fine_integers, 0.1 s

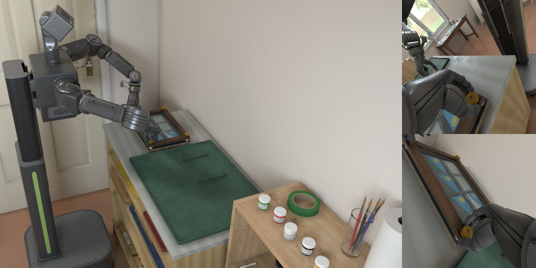R 442 -151 893, -1 -1 -100, 92 38 -2, 25, tips 12 21 104, 19 59 105, 5 58 105, -9 36 47, -18 35 42. L 442 158 894, 0 1 -100, 48 88 1, 26, tips 13 -19 104, 20 -58 105, 5 -58 105, -9 -36 47, -18 -35 43. Base. Camera -143 -1773 2000, 40 75 -52, 90 -44 6
44245,-15103,89267,-17446,-26085,290,2462,1232,2105,10413,1926,5868,10465,526,5785,10466,-860,3631,4679,-1832,3546,4238,44176,15821,89364,7787,30426,169,2585,1256,-1947,10450,1974,-5822,10498,509,-5762,10483,-888,-3571,4694,-1845,-3526,4274,0,0,0

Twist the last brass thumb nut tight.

44045,-15079,89218,-9568,-29849,56,2884,1157,1932,10412,1925,6133,10472,524,6020,10467,-906,3578,4723,-1800,3546,4239,44161,15805,89410,-490,31428,35,2942,1329,-1759,10453,1968,-5997,10497,509,-6062,10483,-888,-3571,4994,-1745,-3326,4474,-9,-12,-1
